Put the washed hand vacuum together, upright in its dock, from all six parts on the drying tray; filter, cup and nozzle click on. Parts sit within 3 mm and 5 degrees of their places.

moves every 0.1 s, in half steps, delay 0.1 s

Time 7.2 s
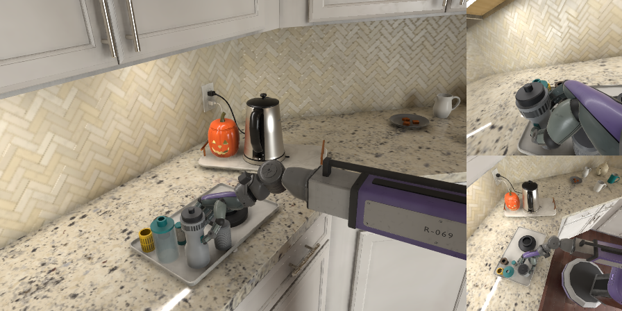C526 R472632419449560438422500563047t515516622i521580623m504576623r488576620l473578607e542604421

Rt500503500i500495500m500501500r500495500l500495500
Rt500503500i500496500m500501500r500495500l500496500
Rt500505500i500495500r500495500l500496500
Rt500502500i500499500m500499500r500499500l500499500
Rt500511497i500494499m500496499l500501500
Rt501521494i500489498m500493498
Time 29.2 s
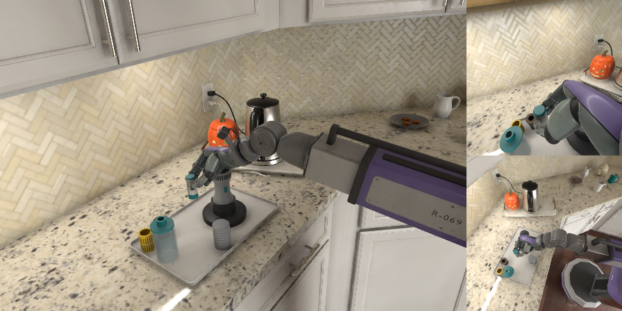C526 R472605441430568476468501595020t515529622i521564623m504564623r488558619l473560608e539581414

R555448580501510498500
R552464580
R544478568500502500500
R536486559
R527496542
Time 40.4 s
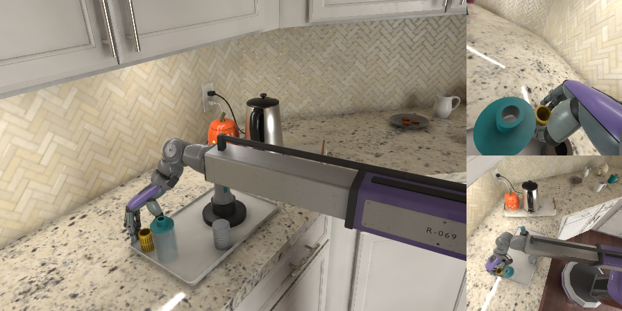C526 R437641433503596473401500489034t515522623i521575623m504568623r488566619l473569608e485595441

Ri500492499m500500499r500495500l500495500
Rt500501500i500492499r500495500l500495500
Rt500503500i500497500m500498500r500499500l500499500
Rt501509499i499497500m500497500
Rt501513497i499496499m500497499
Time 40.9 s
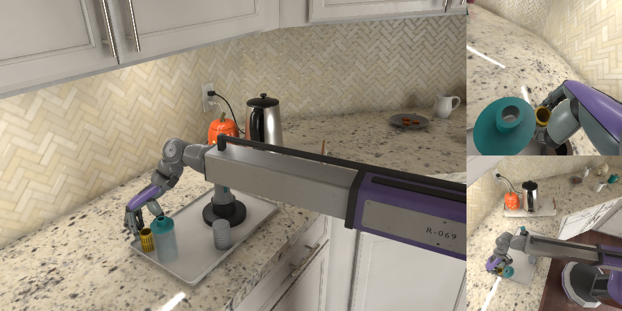C526 R437641433503596473401500489032t515520622i522566623m504567623r488559620l472561608e485595441

Rt501511498i499494499
Rt501512498i500492499m500496499r500499500l500499500
Rm500495499
hold
hold
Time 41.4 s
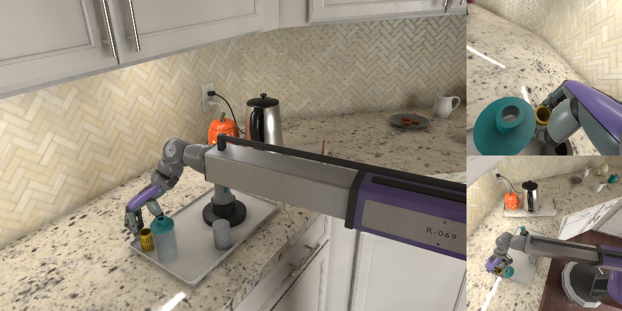C526 R437641433503596473401500489029t515522622i521566623m504566623r488560620l472562608e485595441

R503480503
R503458505
R502432507
R500412506500502500500
R500400500500508500500
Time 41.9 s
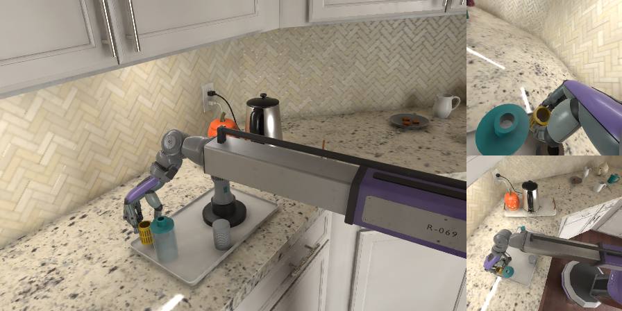C526 R437634434503596473401500489029t515522622i521566623m504566623r488559620l472561608e485588442

R504398493500516500500
R507412492500524503500
R511426499500532503500
R519438512500536500500
R528444522500536500500
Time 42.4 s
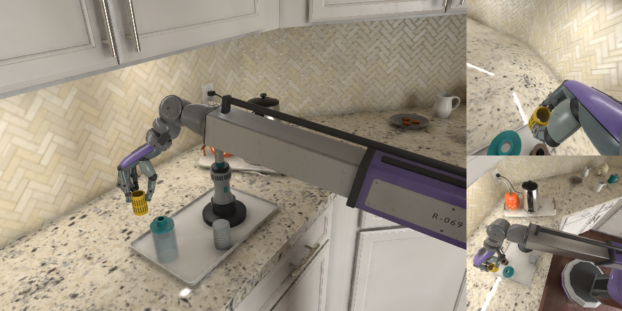C526 R437611433498596473400499506029t515522622i521566623m504566623r488559620l472561608e488568437

R542446534502536501500
R555444543502536501500
R566444550502534501500
R573446553500530500500
R580450554500526500500
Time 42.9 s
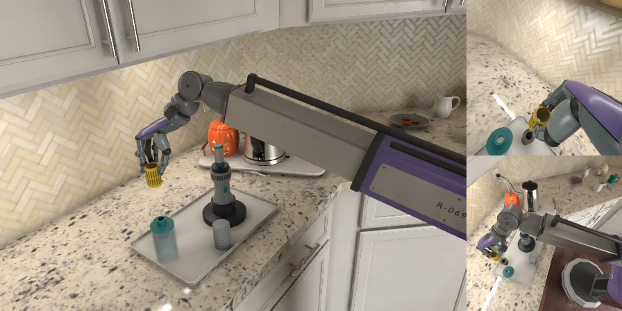C526 R446598442489596475406499535029t515522623i521566623m504566623r488559620l472561608e502557436

R583454551500520500500
R587460550501516498500
R587464547501514498500
R584470544500510500500
R580474539500506500500
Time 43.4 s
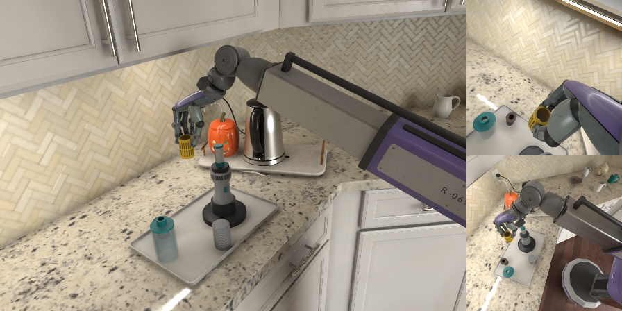C526 R469586457484596478416498555029t515522623i521566623m504566623r488559620l472561608e521548441

R569482531
R557490523
R542496516
R527500508
R514500505
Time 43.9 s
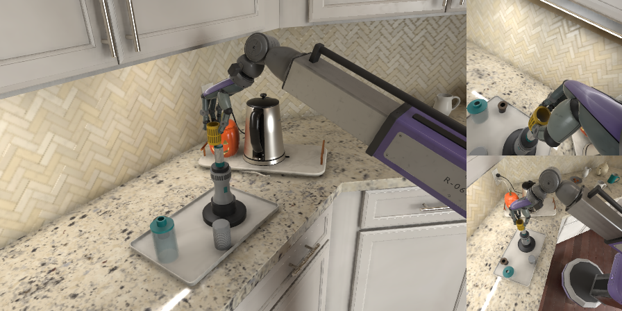C526 R485582464483596479418498557029t515522623i521566623m504566623r488559620l472561608e536545447

hold
hold
hold
hold
R500504500498500496500
R499512502497500495500
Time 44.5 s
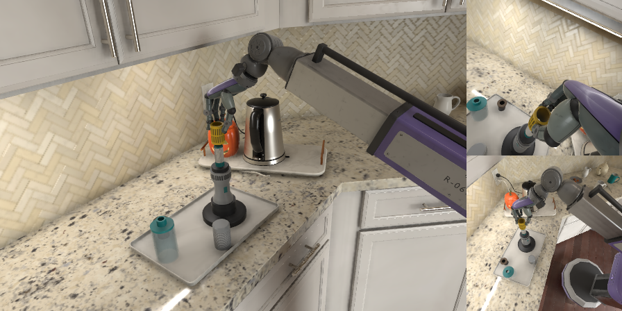C526 R487583465484596479418499557029t515522623i521566623m504566623r488559620l472561608e537545447

R500516500
R503514500498500499500
R503518500
R503524500
R504534498
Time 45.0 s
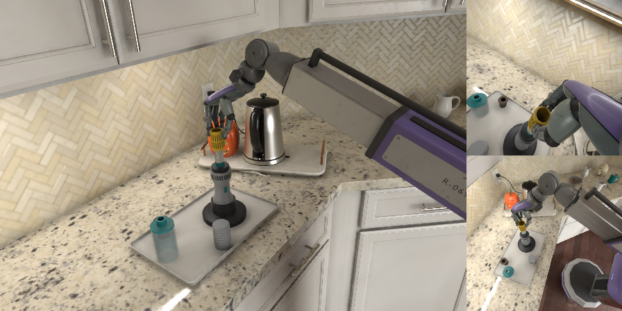C526 R486588465486596477418502557029t515522623i521566623m504566623r488559620l472561608e535548448

R504540498
R503542500
R503538500
R503528500
R503516500
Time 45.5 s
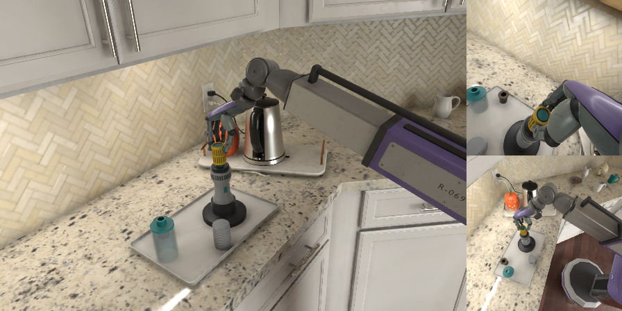C526 R486598465486596477418502557029t515522623i521566623m504566623r488559620l472561608e536557448

R503506500
hold
Rt500513497i499494499m500497500
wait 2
Rt501507498i500497499m500499499
R504498501t501500500i501500500m500500499
Rt500499500i500501500r500501500l500501500
Ri500501500m500501500
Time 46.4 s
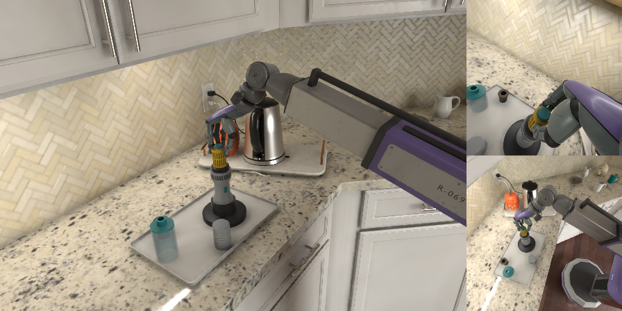C526 R486600465486596477418502557031t515521622i521566623m504566623r488559620l472561608e536559448

R503496500t500499500i500501500r500502500l500502500
R506494502i500501500m500502500r500502500l500502500
R515488508t500495500i500505500m500505500r500506500l500506500
R529482512497502503500t500494500i500510500m500509500r500512500l500512500
R555486513492504509500t500493500i500512500m500511500r500512500l499515499
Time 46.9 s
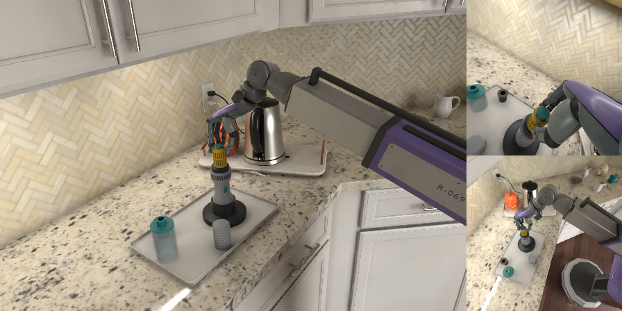C526 R487599466486596477418502557036t515518623i521569624m504569623r488563620l472565608e537558448

R573494511485508514500t500492500i500512500m500512500r500515500l500514498
R575508499480512520500t500491499i500510499m500511499r500514500l501511498
R566518486477514523500t500492499i500509499m500510500r500514500l501509498
R554530475477514523500t500496499l500508498
R543536469476512521500t500499500
